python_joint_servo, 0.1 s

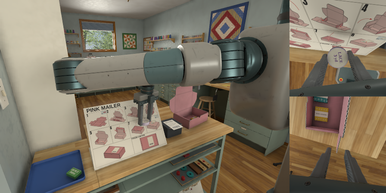R joints 80 32 -74 76 -100 99 -62, 715 -240 234, -2 -1 -100, 97 25 -2, 36. L joints 78 72 -90 140 -108 86 91, 414 346 181, 10 4 -99, 36 -93 0, 53. Torso joints 813. Base. Camera -245 599 544, 89 -34 -30, -37 -93 -1
right.servo_j([1.403, 0.556, -1.298, 1.322, -1.748, 1.731, -1.087])
right.gripper.move(0.036)
left.servo_j([1.359, 1.248, -1.574, 2.445, -1.885, 1.493, 1.585])
left.gripper.move(0.053)
torso.move(0.813)
base.move(0.000, 0.000, 0.000)

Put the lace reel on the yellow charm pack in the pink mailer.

right.servo_j([1.403, 0.556, -1.298, 1.324, -1.748, 1.731, -1.087])
left.servo_j([1.360, 1.026, -1.564, 2.446, -1.884, 1.564, 1.772])
left.gripper.move(0.050)
